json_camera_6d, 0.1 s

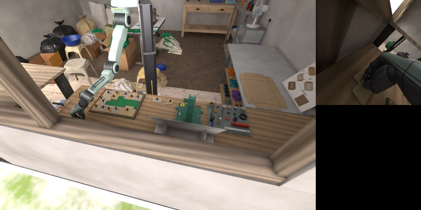R -597 114 1125, 2 71 70, -100 -4 7, 5, tips 20 44 149, 31 67 150, 8 68 150, -13 48 73. Base. Camera 886, -2 -71 -70
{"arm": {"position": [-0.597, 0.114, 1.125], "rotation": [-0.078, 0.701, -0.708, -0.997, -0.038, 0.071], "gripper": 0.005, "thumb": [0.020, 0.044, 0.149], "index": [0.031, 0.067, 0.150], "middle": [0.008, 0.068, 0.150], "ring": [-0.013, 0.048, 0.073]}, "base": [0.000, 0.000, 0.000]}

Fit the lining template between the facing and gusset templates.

{"arm": {"position": [-0.597, 0.114, 1.124], "rotation": [-0.078, 0.702, -0.708, -0.997, -0.039, 0.071], "gripper": 0.000, "thumb": [0.020, 0.050, 0.147], "index": [0.030, 0.064, 0.149], "middle": [0.008, 0.063, 0.148], "ring": [-0.013, 0.049, 0.070]}, "base": [0.000, 0.000, 0.000]}
